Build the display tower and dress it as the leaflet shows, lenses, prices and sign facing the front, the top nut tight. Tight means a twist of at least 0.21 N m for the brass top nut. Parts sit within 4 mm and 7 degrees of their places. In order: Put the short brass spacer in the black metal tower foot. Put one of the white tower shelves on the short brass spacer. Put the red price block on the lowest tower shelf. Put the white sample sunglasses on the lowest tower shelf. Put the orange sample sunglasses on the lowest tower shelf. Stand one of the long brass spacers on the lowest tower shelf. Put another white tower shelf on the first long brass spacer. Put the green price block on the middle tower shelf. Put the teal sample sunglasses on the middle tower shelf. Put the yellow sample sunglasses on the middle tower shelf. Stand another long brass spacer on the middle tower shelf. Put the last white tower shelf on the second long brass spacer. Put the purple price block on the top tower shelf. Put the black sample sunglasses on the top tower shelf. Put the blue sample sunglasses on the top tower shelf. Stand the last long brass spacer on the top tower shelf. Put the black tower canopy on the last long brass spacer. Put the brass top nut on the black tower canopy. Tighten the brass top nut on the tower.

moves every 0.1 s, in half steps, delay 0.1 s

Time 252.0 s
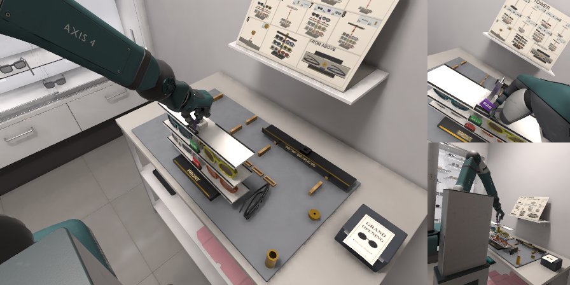C546 R481610379485597517580502560000t515538624i516553625m507545565e429500297

hold
R499504503496496499500
R499508504493492498500
R502510506496494499500
R501510502
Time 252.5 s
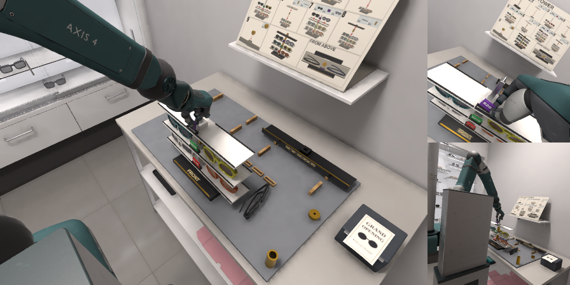C546 R481611380485598514578503562000t515538624i516553625m507545565e430500298

R500510500
R500508500
R500506500
R500504500
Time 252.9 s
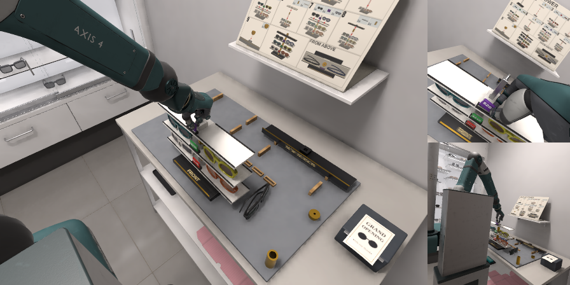C546 R481613380485598514578503563000t515538624i516553625m507545565e431501300

R500504500
R501504497
R501506497
R500508500
